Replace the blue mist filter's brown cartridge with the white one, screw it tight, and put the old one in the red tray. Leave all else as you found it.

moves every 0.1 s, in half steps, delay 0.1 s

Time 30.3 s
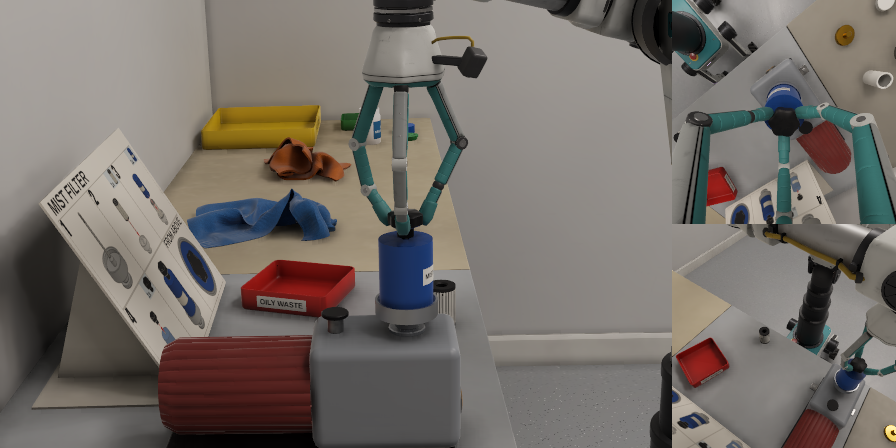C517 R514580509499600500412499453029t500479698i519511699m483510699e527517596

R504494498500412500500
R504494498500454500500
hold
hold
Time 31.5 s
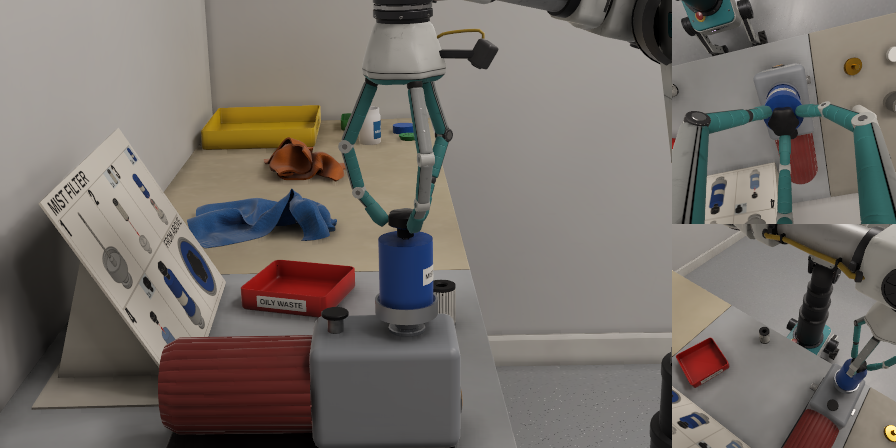C517 R514579508500600499425499434035t500476699i521511699m480513699e527518596

R502500499500630500500e504488498
R502500499500632500500i502501500m497501500
R503500501500632500500t500499500i501501500m497501500
R503500501500632500500
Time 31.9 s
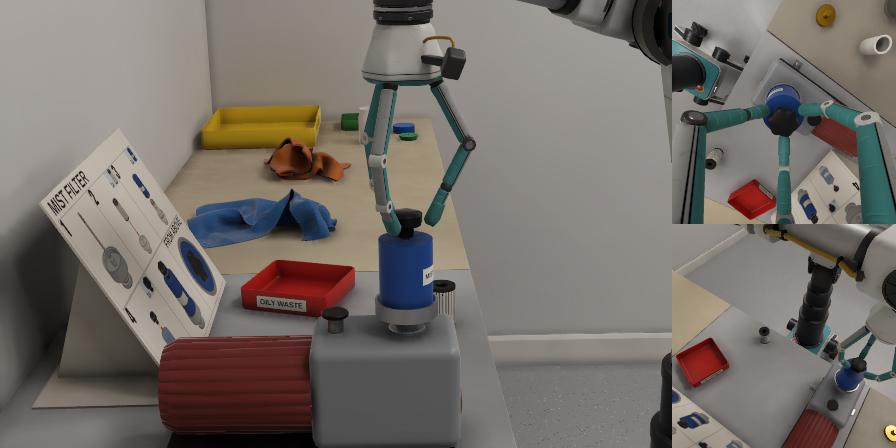C517 R514579508499600500400499506040t500473699i524513699m477513699e528516596

R502500499500632500500t500499500
R502500499500632500500
R504500498500630500500
R502498499500630500500e506482499
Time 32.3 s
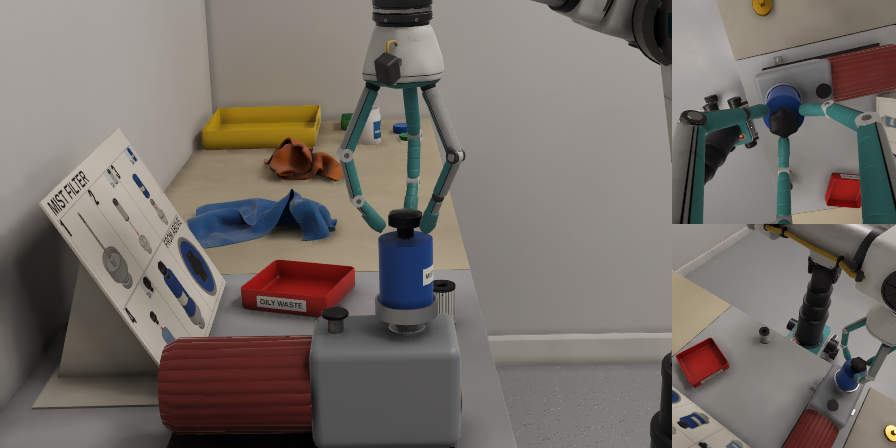C517 R514580508500600500435500576043t500472699i524514699m476514699e528514596

R502498499500632500500
R502498499500632500500
R504498500500632500500
R503498501500632500500
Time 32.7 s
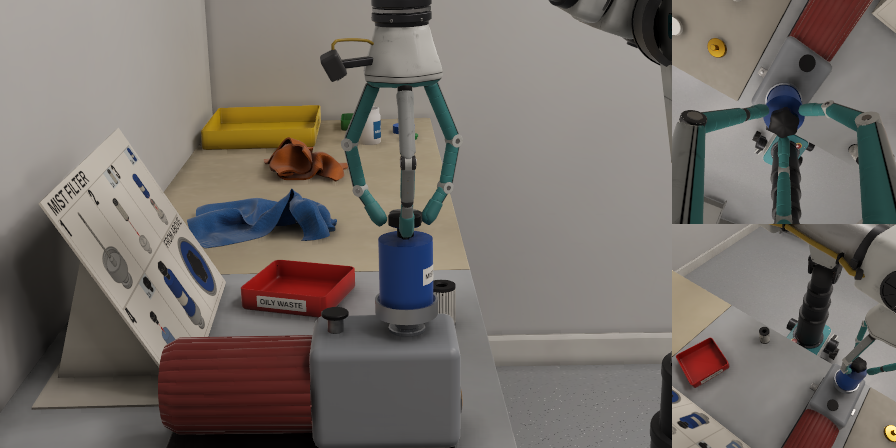C517 R514580509500600501510499600043t500472699i524514699m476514699e529511596

R502498499500632500500
R502498499500632500500
R502498499500632500500
R502498499500630500500
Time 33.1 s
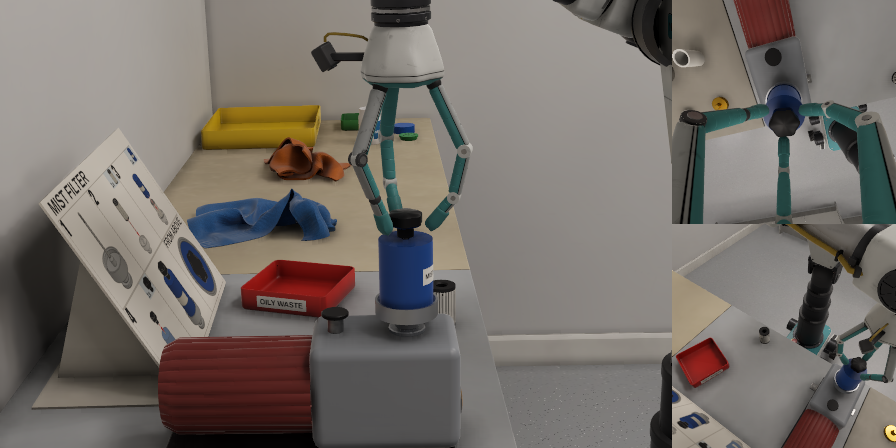C517 R514580509501600500578499562043t500472699i524514699m476514699e530508596

R503498501500630500500
R502498499500632500500
R502498499500632500500e512476497
R502498499500632500500
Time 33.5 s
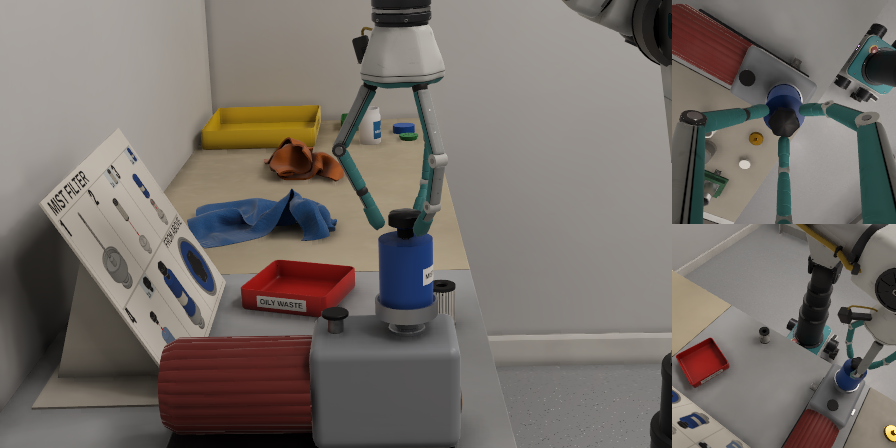C517 R514580509501600500599499487043t500472699i524514699m476514699e531505596

R504498498500632500500
R504498500500632500500
R504498498500624500500
R502498499500586500500
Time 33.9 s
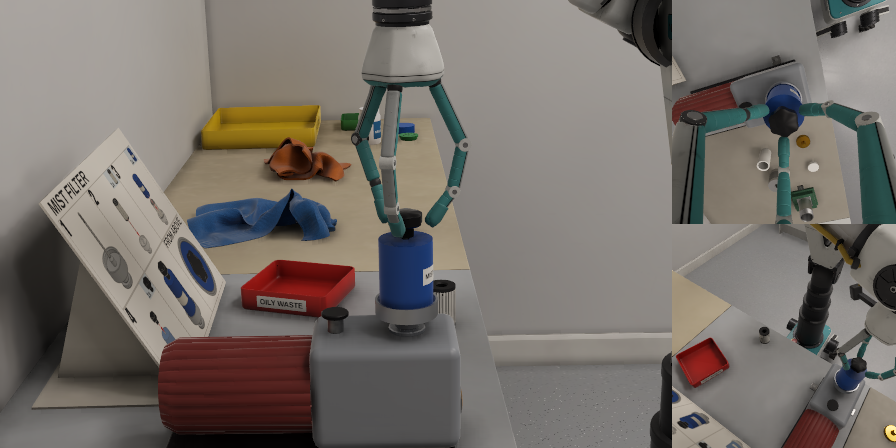C517 R514580509500600500559500419043t500472699i524514699m476514699e534500596

R502500499500544500500
hold
hold
hold
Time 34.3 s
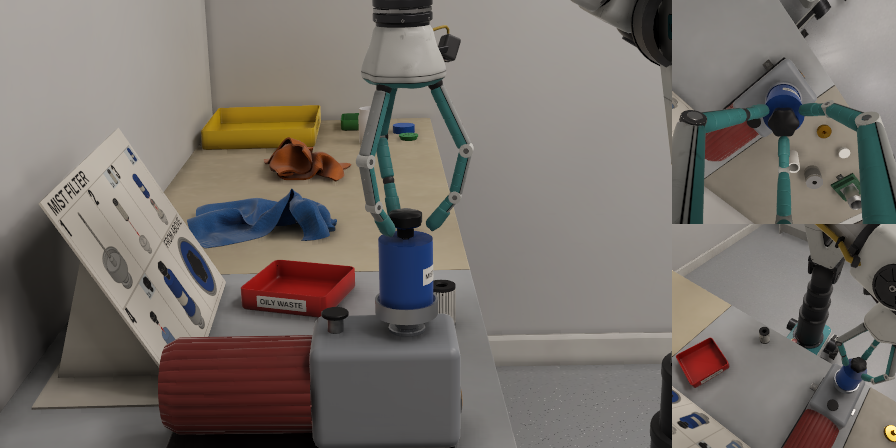C517 R514580509500600500534500406043t500472699i524514699m476514699e535498595

R502498499500496500500t500502500i498499500m502499500
R502498499500492500500t500507500i493496500m507496500
R502498499500484500500t500511500i490495500m510495500
R502498499500472500500t500505499i493496498m507496498
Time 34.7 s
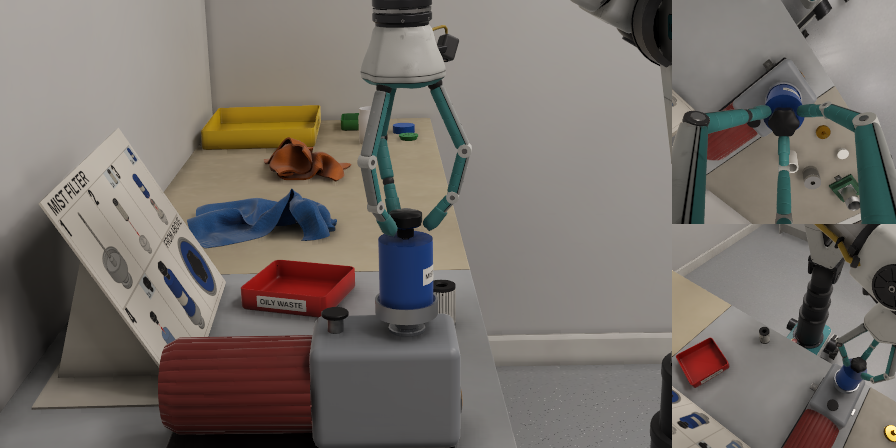C517 R514580509500600500536500407034t500476699i520512700m480511700e535498595

R502498499500438500500t500512496i482489493m517490493
R502498499500402500500t500521492i472482487m528484487
R502496499500376500500t500523492i471482487m530485487
R502494499500368500500t500522492i472482487
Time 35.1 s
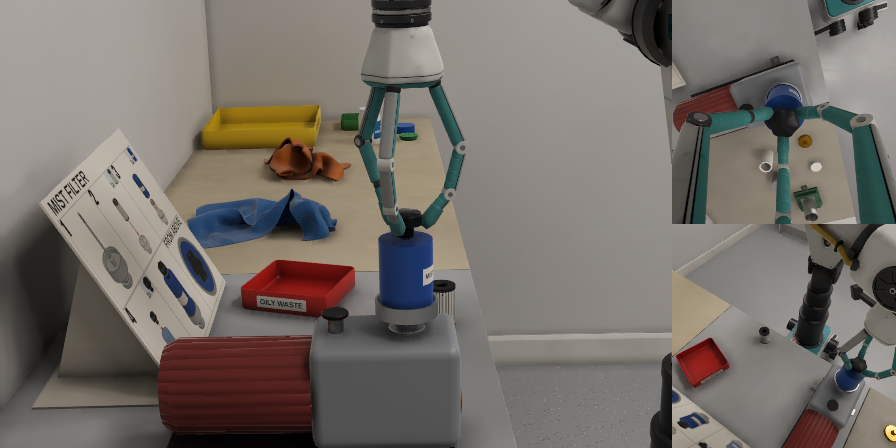C517 R514580509501600500571499430029t500479698i518511699m481509699e534500596

R502494499500366500500i472481487
R504494498500364500500
R504494498500364500500t500521493m530485487
R504492498498364501500
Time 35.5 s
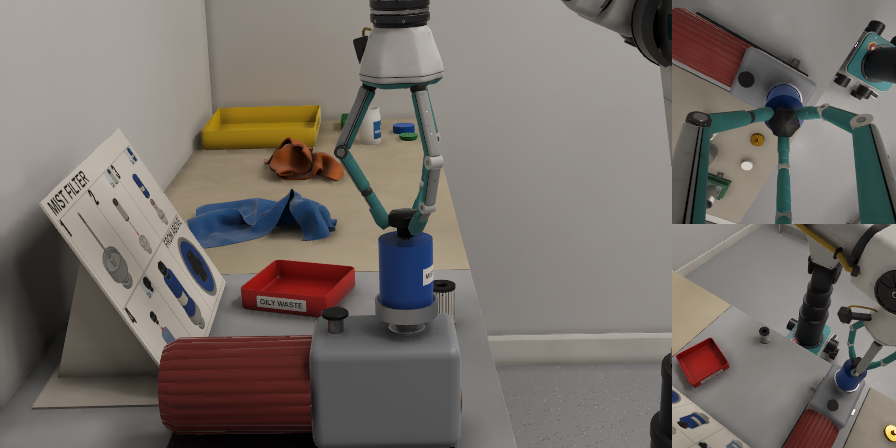C517 R514580509501600500600499504029t500479698i518512699m481510699e531505596

R504492498498366501500
R504492500498366501500
R502492499501364502500i472480487e498510494
R502492499501364502500
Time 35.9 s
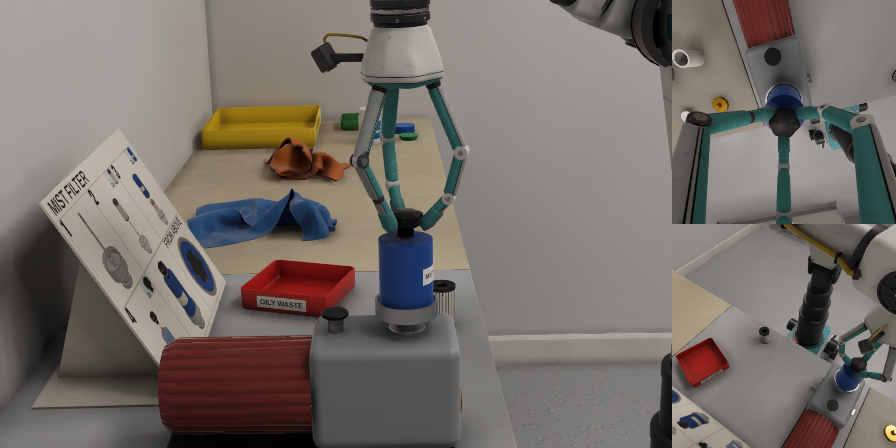C517 R514580509501600500565499576029t500479698i518512699m482510699e530509596

R502492499501364502500
R502492499498366501500
R503492501498366501500
R503492501500366500500
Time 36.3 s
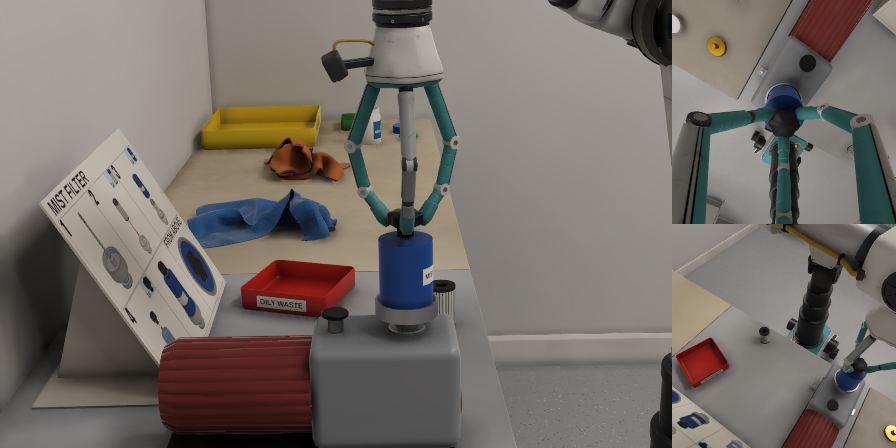C517 R514580509500600501488499599029t500479698i518512699m481510699e529511596

R502492499500364500500
R502492499500364500500i473480487m530486487
R502492499500364500500
R502492499500364500500
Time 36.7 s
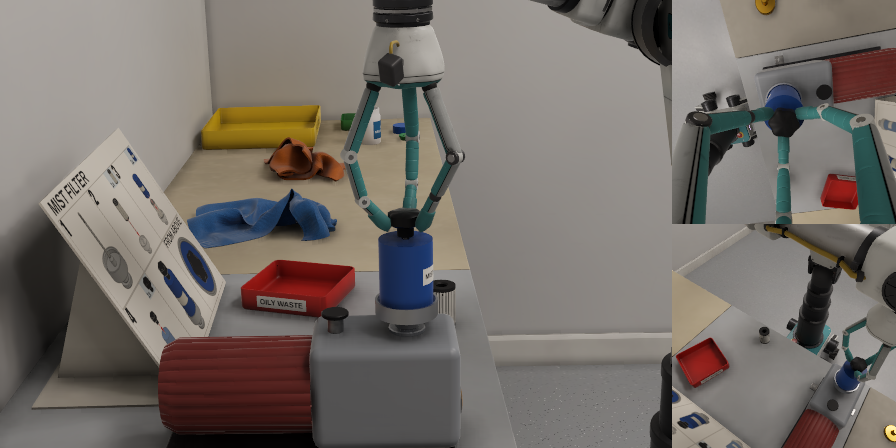C517 R514580509500600500419500558029t500479698i518511699m482510699e528514596

R502492499500364500500
R502492499500366500500
R502492499500366500500
R502498499500372500500
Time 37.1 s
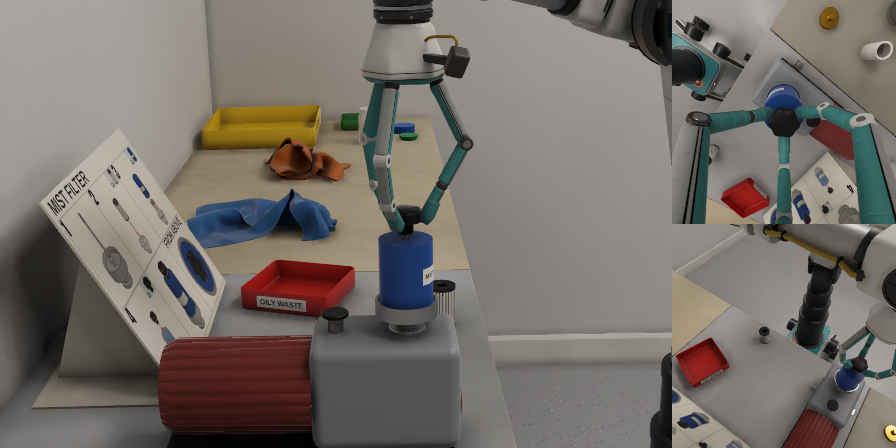C517 R514579509499600500402499480029t500479698i519510699m483511698e527516596

R502500499500410500500
R503500501500454500500
hold
hold
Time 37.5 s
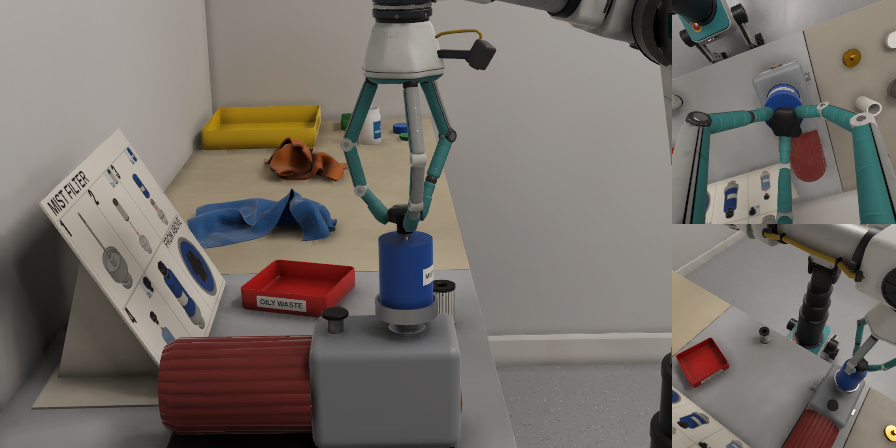C517 R514579509500600500423499436029t500479698i519510699m483511698e527518596

hold
R502478499i471481486m528485488
R504460505
R514458533500502500500
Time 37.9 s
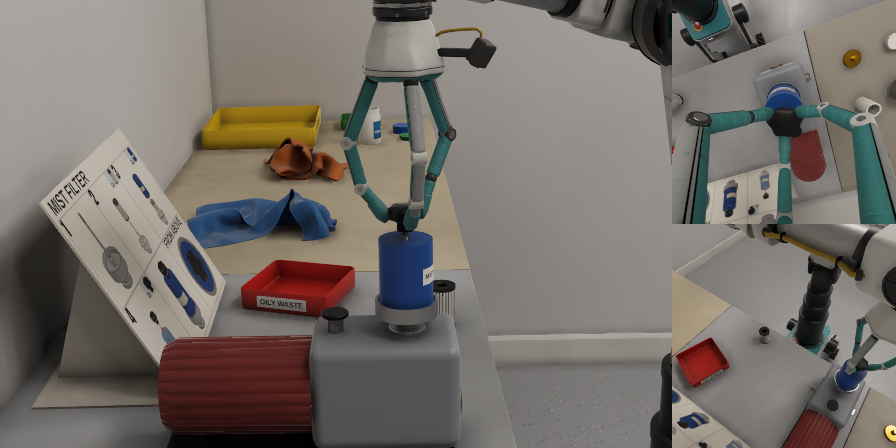C517 R513577509500600500424500436029t500479698i519510699m483511698e527517596

R522476567500506500500
R528504597500508500500e475496600
R531528608500508500500
R532550610500510500500i470482486m527484488
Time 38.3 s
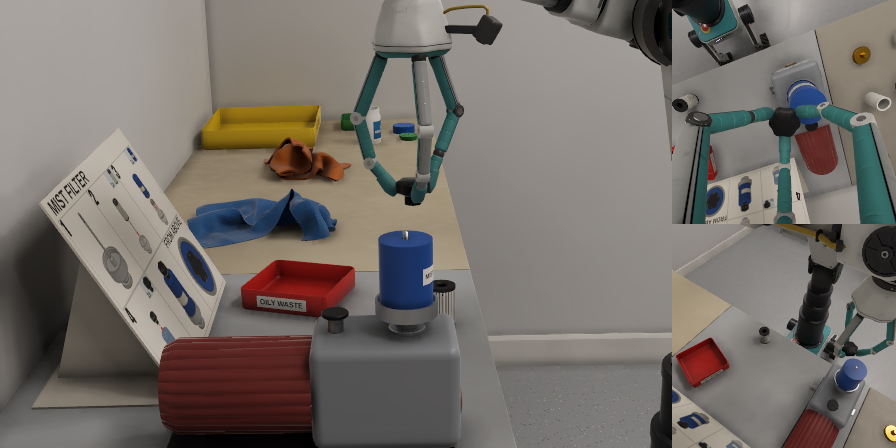C517 R517575520499600499421499438029t500479698i519510699m483511698e525515606

R531564604500510500500
R529578594502510499500
R527588584501510497500
R523598575501510497500
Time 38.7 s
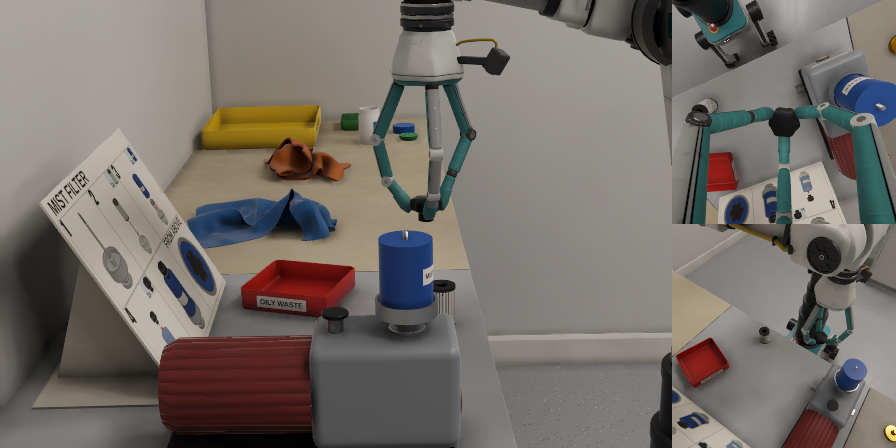C517 R522587539499600499418498443029t500479698i519511699m482510698e521519626

R521604565502508499500
R519610555502508499500
R516614543500508500500e499556544
R512618534500506500500
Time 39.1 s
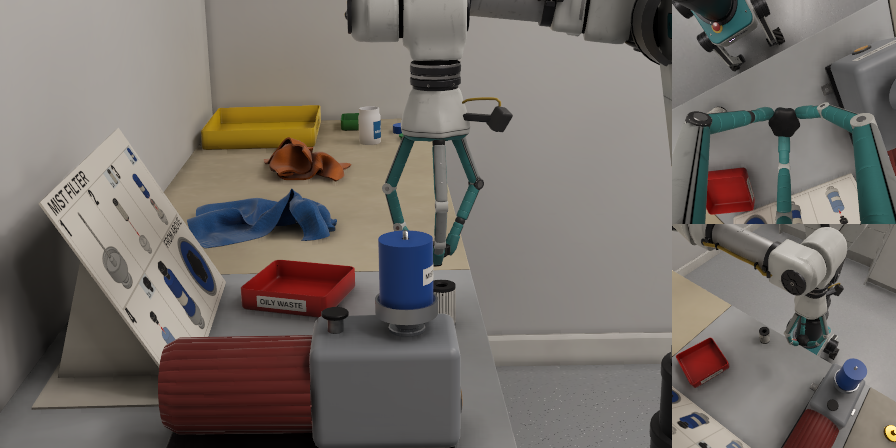C517 R525606551499600500415499447029t500479698i519511699m482510698e520529638

R509622527500506500500
R507620517
R507612510
R504592505
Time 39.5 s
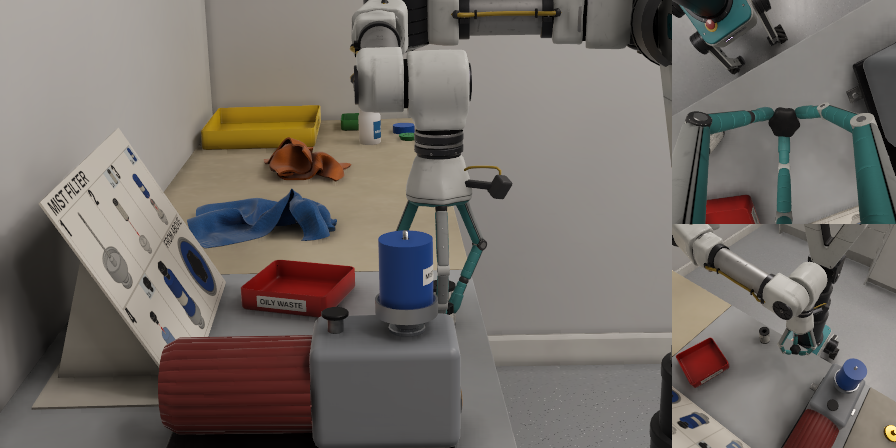C517 R527627555499600499413499450029t500479698i519511699m482510698e520540643

R503568501
R501546497
R501532497
R501518497501502502500
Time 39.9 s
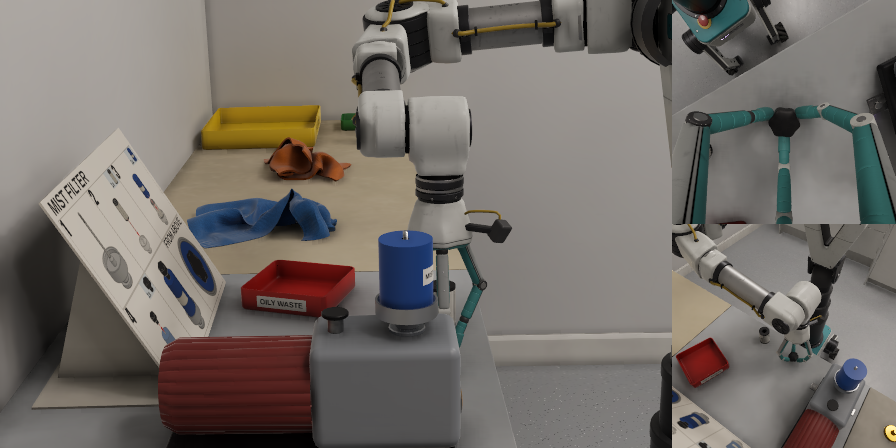C517 R527640556499600499413499450029t500479698i519511699m482510698e520548643

hold
hold
R502500499500500500500
hold
Rt500516495i478486491m521488492
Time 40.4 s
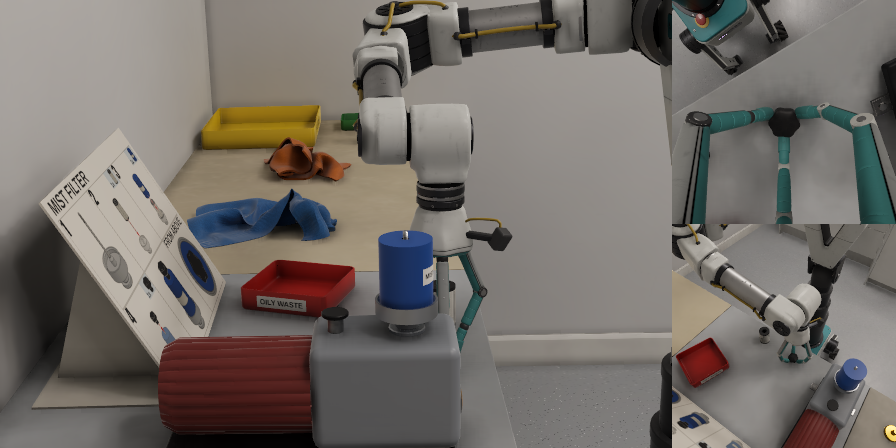C517 R527641556499600500413499451029t500479698i519511699m482510698e520549642

Rt500505499i492495498m507496498
R502498499t500499500i501500500m499500500
Rt500499500i501500500m499501500
Rt500498500i501500500m499501500
Rt500498500i501501500m499501500
R501496497t500494500i505503500m494503500
R501490497t500488500i510506500m489506500
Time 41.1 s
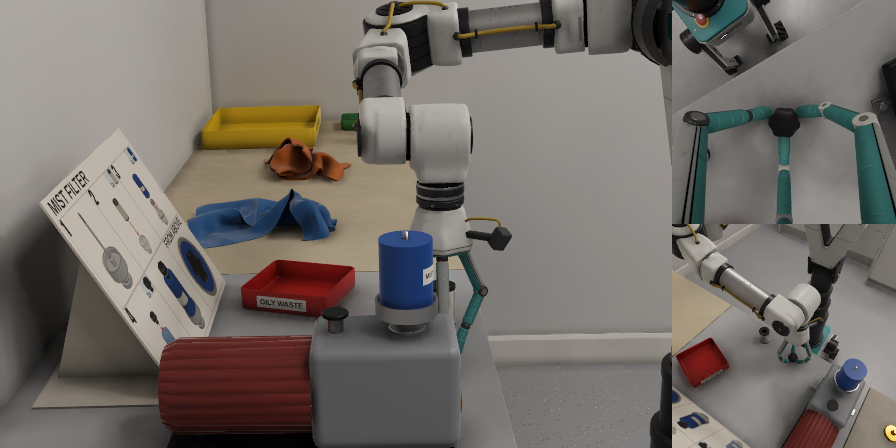C517 R527641556499600499413499451035t500476698i521512699m480512699e521549643

R501478497t500484501i514508500m486508501
R504458498t500482501i515509500m485509501
R504438498t500483500i515508500m485508500
R503410497495504504500t500490500
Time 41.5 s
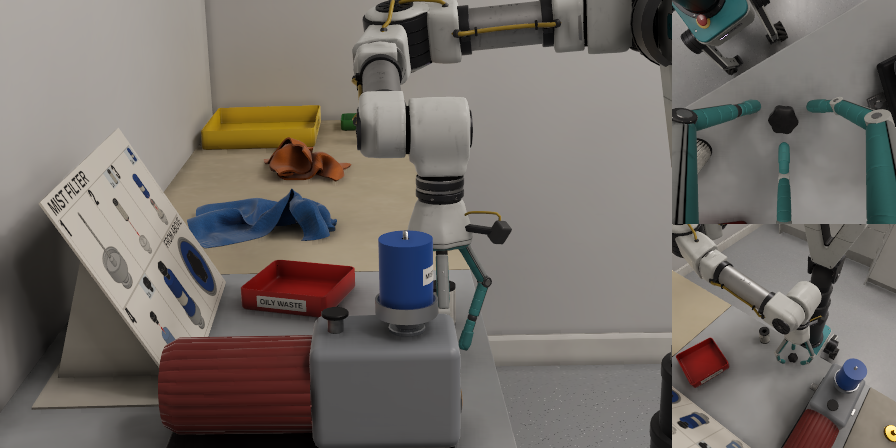C517 R527638556499600499413499451070t500458699i535521699m465521700e520548643

R501390493491508508500i505503500m495503500
R499378487486512513500
R498374481482514514500e509430527
R497376468478514516500
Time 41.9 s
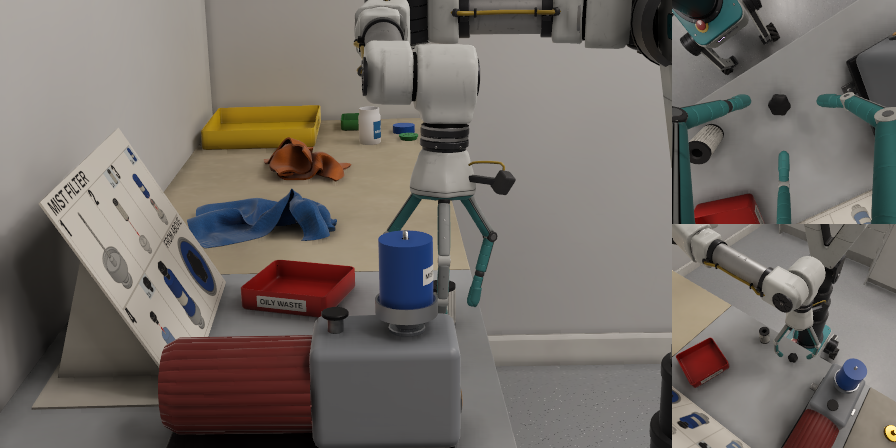C517 R526621555495600495411493454091t500448699i545526699m455526700e521538646

R495378457477514517500
R492386445476514515500
R487394434478512514500
R484404422478510514500
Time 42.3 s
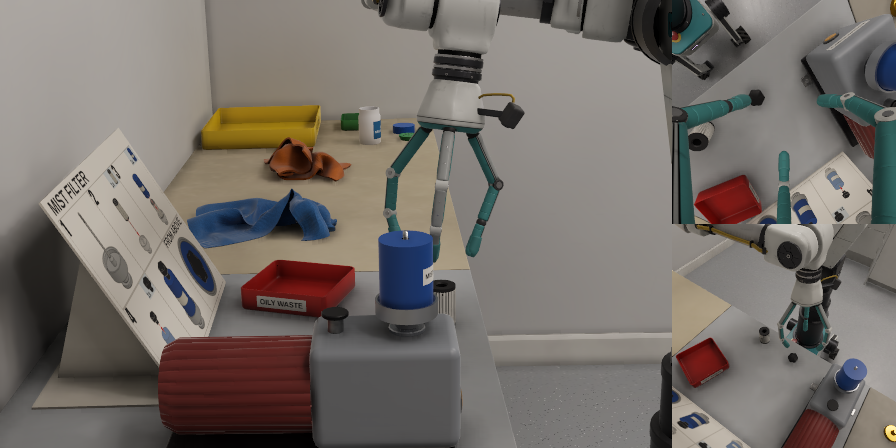C517 R524599547484597482409478464091t500448699i545526699m455526700e522527648

R482412412480510515500
R479424400481508512500
R476436393485504511500
R472452390491500508500
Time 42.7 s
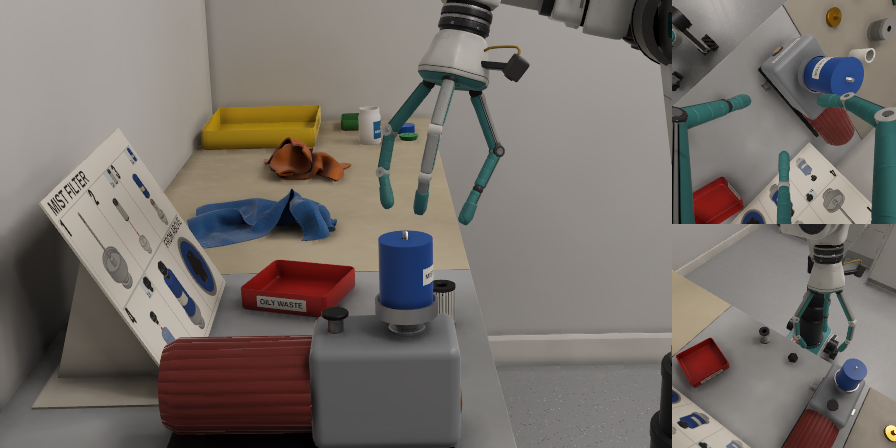C517 R520583532475592471409467473091t500448699i545526699m455526700e522519639

R474466394496498506500
R479484411499496503500
R484498433
R492504462
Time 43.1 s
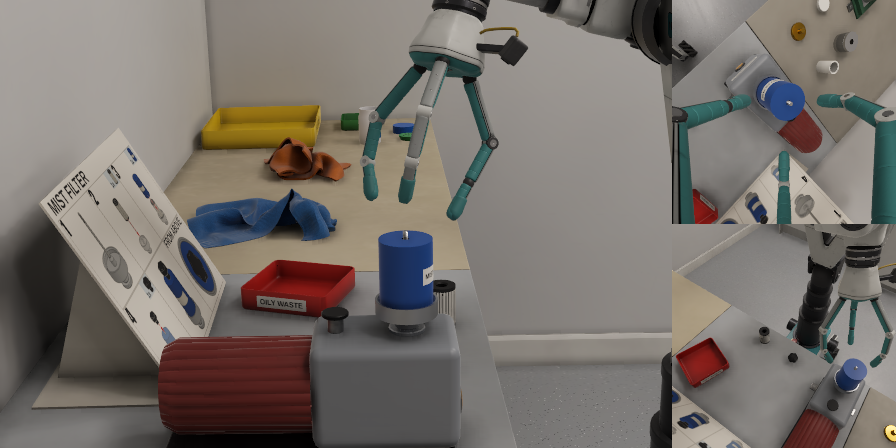C517 R515576513472591468411463474091t500448699i545526699m455526700e522517624

hold
hold
hold
R502498499
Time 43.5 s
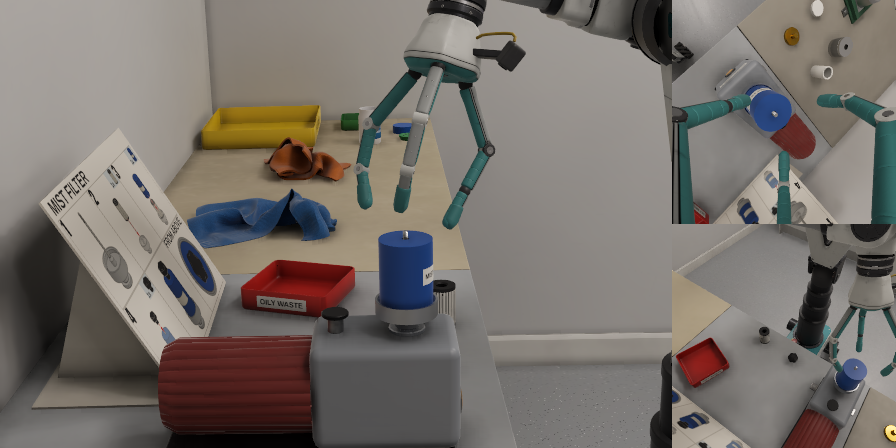C517 R514577509472590468411463474091t500448699i545526699m455526700e522517620

R502502499t500503500i498498500m502499500
R501522497501500502500t500505500i496497500m504497500
R501544497t500505500i496497500
R501560497t500505500i495498500m504497500
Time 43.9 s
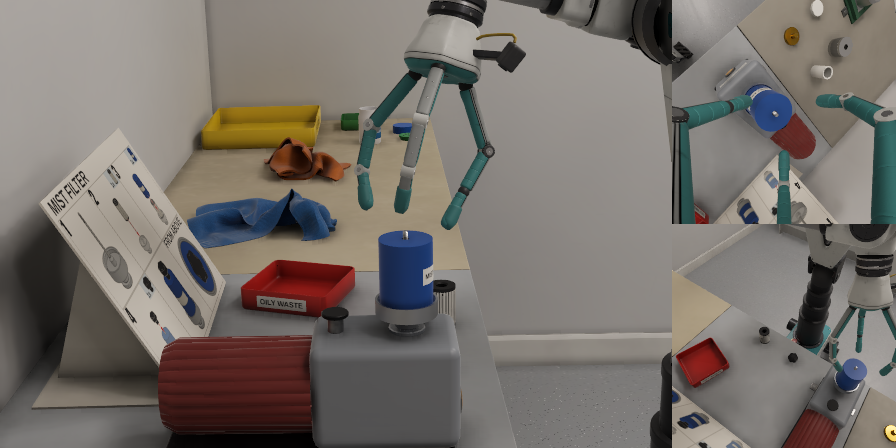C517 R514578509472590467411463474087t500451699i543525699m457525700e522518620

R501564497t500505500i496498500m504498500
R502554499t500505500i496498500m505498500
R504540498t500505500i496497500m505498500
R504522498t500505500i496498500m504497500
